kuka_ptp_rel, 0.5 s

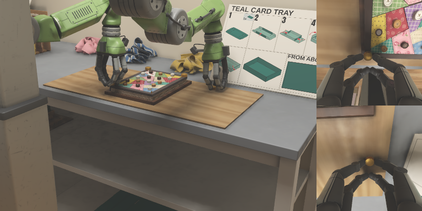R joints -4 38 7 51 130 120 142, 637 -199 24, 0 -16 -99, 100 0 0, 19, tips 18 -16 146, 18 20 147, -18 5 147, -18 -8 147. L joints -20 -32 75 62 125 144 -125, 393 76 55, -10 0 -100, 1 -100 0, 19, tips 18 14 146, 18 -21 146, -18 -4 147, -18 8 147. Torso joints 734. Base. Camera -603 -762 476, 78 51 -37, 55 -84 0

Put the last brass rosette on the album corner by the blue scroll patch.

R: GRIP(3.7)
L: PTP_REL {A1 0.03, A2 0.11, A3 -0.35, A4 0.10, A5 0.22, A6 -0.28, A7 0.18}
L: GRIP(20.2)
L: SET_thumb({thumb_x 0.0, thumb_y 2.7, thumb_z 0.6})
L: SET_index({index_x 0.0, index_y -4.1, index_z 0.9})
L: SET_middle({middle_x 0.0, middle_y -5.2, middle_z 1.7})
L: SET_ring({ring_x 0.0, ring_y 4.2, ring_z 1.6})
